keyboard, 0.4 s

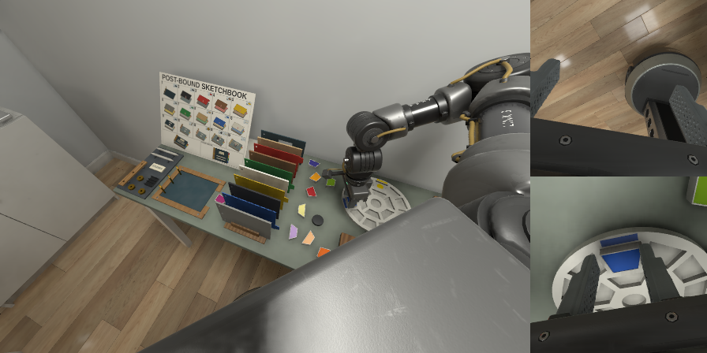R 291 590 347, 17 99 0, -1 0 100, 41. L -569 330 109, 0 100 0, 91 0 42, 110. Base. Head -25 53. Camera 640, 0 80 60, 100 0 0

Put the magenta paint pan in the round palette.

R> a83 r51 s7 e6
